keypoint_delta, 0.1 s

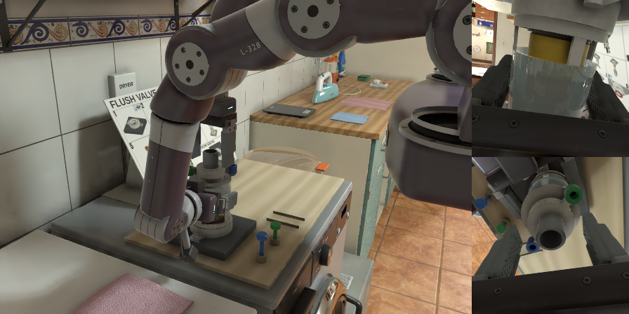R -46 292 787, 1 100 1, -81 0 58, 75. L -45 383 792, 33 25 91, -94 0 34, 85. Base. Camera 1339, 1 35 94, 100 -2 0

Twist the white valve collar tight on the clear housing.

R499500499518499543485501461 L500502501510501496491502502 B500500500
